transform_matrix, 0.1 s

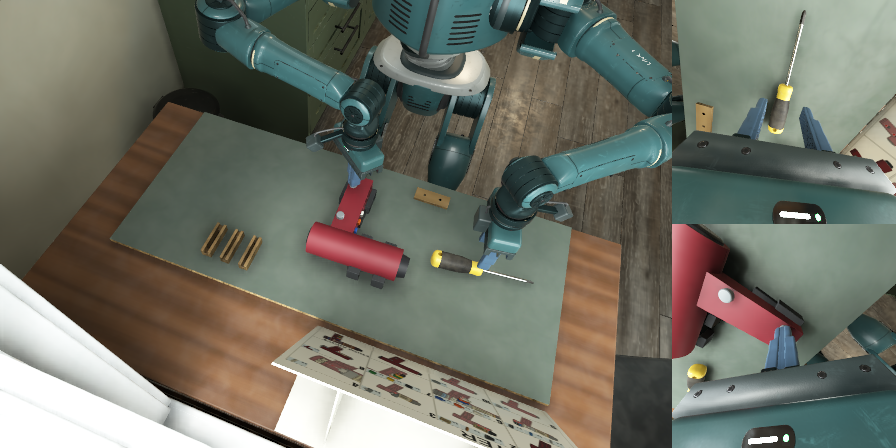R 406 -49 81, 0 0 -100, -65 -76 0, 0. L 479 233 94, 0 0 -100, 99 13 0, 47. Base. Camera 973 99 839, -51 -16 -85, -36 93 3
right matrix: 0.759 -0.652 0.003 0.406 -0.652 -0.759 -0.001 -0.049 0.003 -0.001 -1.000 0.081; gripper: 0.000
left matrix: -0.134 0.991 0.003 0.479 0.991 0.134 -0.002 0.233 -0.003 0.002 -1.000 0.094; gripper: 0.047
base: 0.000 0.000 0.000

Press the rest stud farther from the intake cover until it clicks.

right matrix: 0.758 -0.652 0.000 0.408 -0.652 -0.758 0.000 -0.056 0.000 0.000 -1.000 0.104
left matrix: -0.135 0.991 0.002 0.478 0.991 0.135 -0.003 0.252 -0.004 0.002 -1.000 0.116; gripper: 0.080
